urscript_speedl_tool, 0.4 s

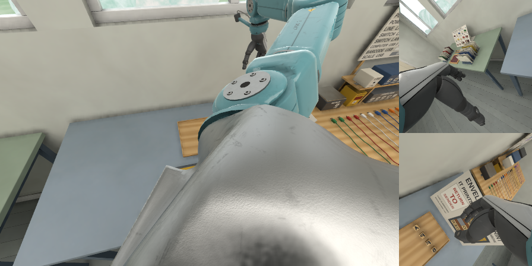R 213 357 659, -34 88 -32, 83 45 33, 32, tips 15 23 125, 24 70 125, 6 70 125. L -468 306 -235, 0 100 0, 94 0 -34, 96, tips 15 12 123, 21 -106 124, 4 -106 125. Base. Head -70 51. Camera 686, 0 77 63, 100 0 0

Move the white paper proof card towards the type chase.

speedl(in_tool([-0.159, 0.216, -0.075, -0.01, 0.34, 0.22]), a=5) # right
rq_move(169) # right
set_thumb([0.000, 0.000, 0.000]) # right
set_index([0.000, 0.000, 0.000]) # right
set_middle([0.000, 0.000, 0.000]) # right
speedl(in_tool([0.000, 0.000, 0.000, 0.00, 0.00, 0.00]), a=5) # left
rq_move(0) # left
set_thumb([0.000, 0.000, 0.000]) # left
set_index([0.000, 0.000, 0.000]) # left
set_middle([0.000, 0.000, 0.000]) # left
set_base([0.000, 0.000, 0.000])
set_head([0.00, 0.00])
